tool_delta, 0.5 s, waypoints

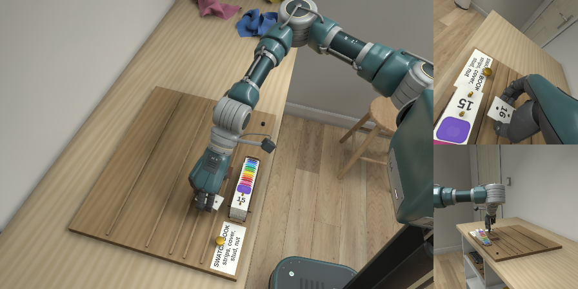R 43 754 474, 0 100 0, -44 0 -90, 35, tips 15 21 124, 24 71 125, 6 71 125, -10 41 58, -21 40 53. Base. Camera 815, 6 75 65, 100 -7 0

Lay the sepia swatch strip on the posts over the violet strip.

R511495460500500567485t501518496i499490498m500491497r500502497l500501498 B500500500
